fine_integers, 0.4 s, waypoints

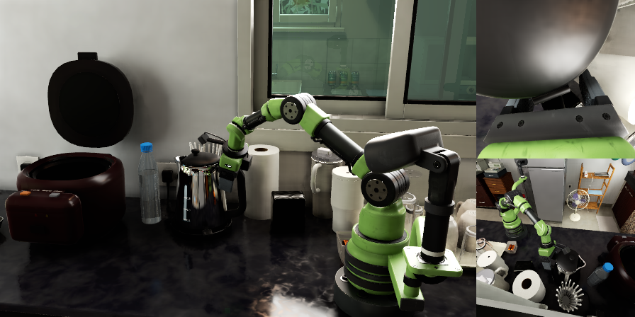R 373 -299 164, 19 -38 -91, -20 -92 34, 72. Camera 165 946 638, 14 -94 -31, -99 -15 0
37328,-29860,16367,27428,-2275,3116,7203

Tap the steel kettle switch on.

30807,-26513,18676,28291,-3056,3302,7203
